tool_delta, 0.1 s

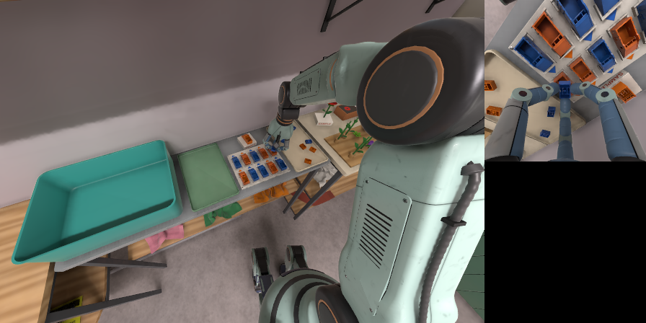R 137 533 442, -6 100 5, -65 -8 75, 19, tips 0 -19 146, 15 9 146, -14 8 146. Camera 592, 0 83 56, 100 0 0

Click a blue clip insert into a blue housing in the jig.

R549517501494501476485t500502499i497498499m503498499
